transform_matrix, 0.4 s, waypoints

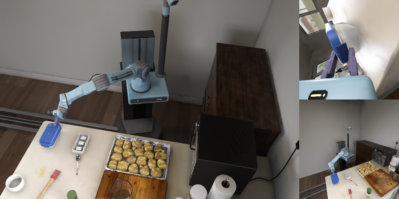R 422 -613 45, 86 -31 -40, -38 13 -92, 28. Base. Camera 1583 -199 1497, -67 12 -73, 14 99 4
matrix: -0.334 -0.379 0.863 0.422 -0.943 0.133 -0.307 -0.613 0.001 -0.916 -0.401 0.045; gripper: 0.028
base: 0.000 0.000 0.000

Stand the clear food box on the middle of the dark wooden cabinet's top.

matrix: -0.334 -0.380 0.863 0.422 -0.943 0.133 -0.306 -0.613 0.002 -0.916 -0.402 0.050; gripper: 0.000
